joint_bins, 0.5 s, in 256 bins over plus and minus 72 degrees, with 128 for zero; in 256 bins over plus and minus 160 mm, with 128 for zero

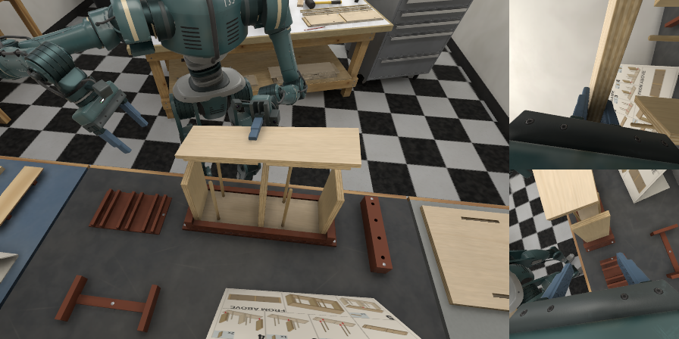R joints 47 82 -31 123 105 -81 -16, 385 -287 338, 23 41 -88, 83 -56 -5, 80. L joints 20 15 -37 118 -2 -30 -76, 515 -15 344, 82 -57 10, 19 10 -98, 18. Torso joints 481. Base. Camera 918 -180 803, -56 23 -80, 37 93 1

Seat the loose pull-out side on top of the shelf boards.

129 123 124 134 113 119 142 185 112 111 135 120 116 126 133 0 128 128 128 128
